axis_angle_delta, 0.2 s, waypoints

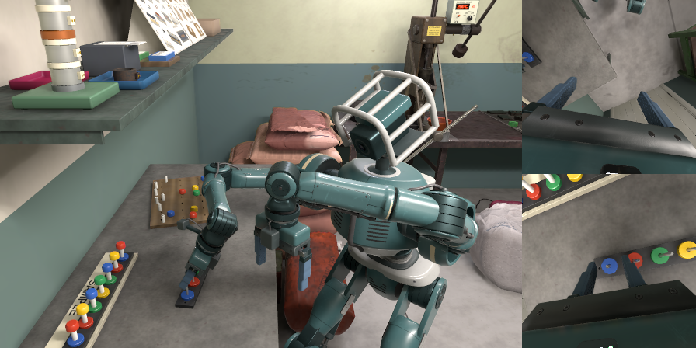R 536 -260 69, 31 -40 -86, -79 -61 0, 45. L 493 43 232, 0 0 -100, 0 100 0, 110. Base. Camera 1004 509 752, -64 -66 -40, -72 70 0

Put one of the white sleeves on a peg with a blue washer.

right position: -1.3 -3.2 2.3; rotation: -0.97 -0.21 0.14 0.9; gripper: 4.1
left position: 0.0 0.0 0.0
base: 0.0 0.0 0.0
